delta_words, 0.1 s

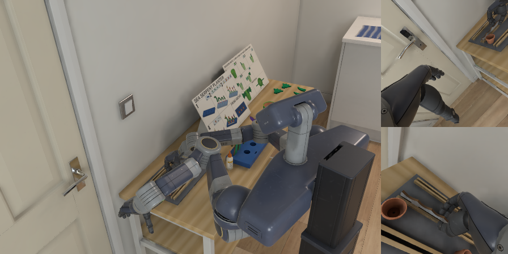R -135 1091 1278, 0 100 0, -85 0 53, 14, tips 15 32 124, 24 62 125, 7 60 125, -10 41 66, -22 39 59. L -224 940 851, 0 100 0, 69 0 -72, 96, tips 15 12 123, 21 -106 124, 4 -106 125, -13 -107 122, -28 -104 102. Base. Camera 1891, -3 55 84, 100 5 0

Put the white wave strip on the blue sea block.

R down 1 close 7t500503500i500496500m500495500r500500499l500500500 L right 0 B500500500
